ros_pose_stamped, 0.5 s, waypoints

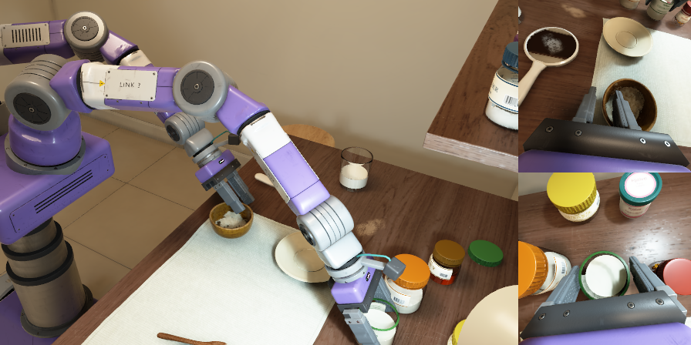R 76 -861 40, 3 -54 -84, -100 -5 0, 86. L 240 -481 43, -5 -72 -69, -100 2 5, 31. Camera -473 -918 717, 72 40 -57, 49 -87 2
right_pose: {position: {x: 0.0757, y: -0.8609, z: 0.0401}, orientation: {x: 0.696, y: -0.660, z: 0.205, w: 0.195}}
right_gripper: {position: 0.0860}
left_pose: {position: {x: 0.2403, y: -0.4815, z: 0.0433}, orientation: {x: 0.651, y: -0.651, z: 0.259, w: 0.294}}
left_gripper: {position: 0.0315}

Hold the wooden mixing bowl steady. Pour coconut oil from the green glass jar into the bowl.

right_pose: {position: {x: 0.0760, y: -0.8638, z: 0.0366}, orientation: {x: 0.696, y: -0.659, z: 0.206, w: 0.196}}
right_gripper: {position: 0.0460}
left_pose: {position: {x: 0.2396, y: -0.4820, z: 0.0408}, orientation: {x: 0.651, y: -0.651, z: 0.259, w: 0.294}}
left_gripper: {position: 0.0005}
